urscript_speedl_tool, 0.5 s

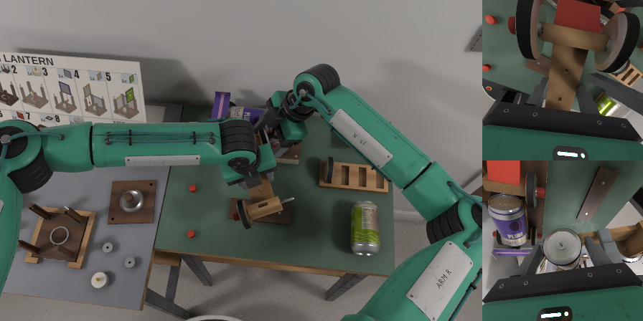R 19 866 449, -48 87 -13, 25 -1 -97, 78. L -2 892 363, 18 98 4, 95 -18 25, 51. Camera 1046, -4 91 42, 100 4 0

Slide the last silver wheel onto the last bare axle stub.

speedl(in_tool([0.085, 0.023, -0.106, 0.08, -0.07, 0.13]), a=5) # right
rq_move(73) # right
speedl(in_tool([0.000, 0.000, 0.000, 0.00, 0.00, 0.00]), a=5) # left
rq_move(159) # left
